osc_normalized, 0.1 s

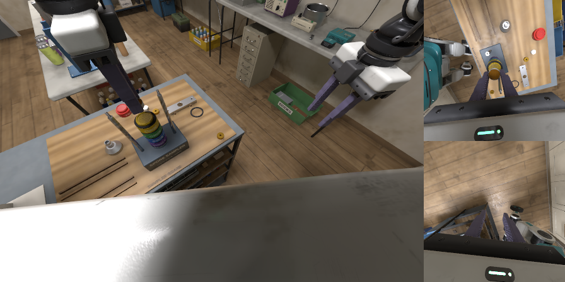R 378 -350 162, 0 0 -100, -100 -8 0, 50. L 392 146 249, 0 0 -100, 94 35 0, 34. Base. Head -6 60. Camera 136 -7 485, 49 -5 -87, -10 -99 0

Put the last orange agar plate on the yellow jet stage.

[0.000, 0.000, 0.000, 0.000, 0.000, 0.000, 0.21, 0.006, -0.003, -0.051, 0.000, 0.000, 0.000, 0.55, 0.000, 0.000, 0.000, 0.000, 0.000]
